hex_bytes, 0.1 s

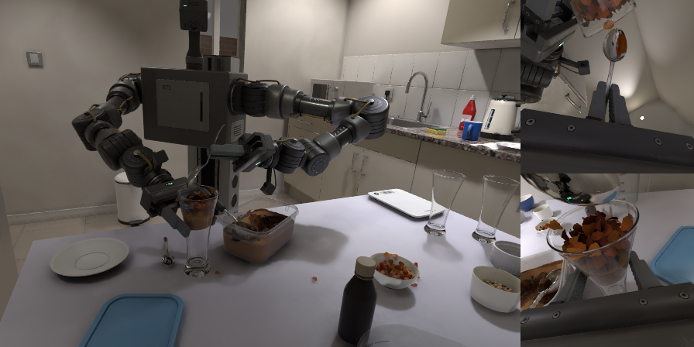R -109 292 576, 74 38 -56, -60 0 -80, 60. L -86 156 642, -80 -13 -59, 53 -64 -56, 7. Camera 404, 2 29 96, 100 -6 0

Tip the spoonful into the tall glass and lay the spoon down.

8008008008008008008AC81B86885C86484C8BFFF9
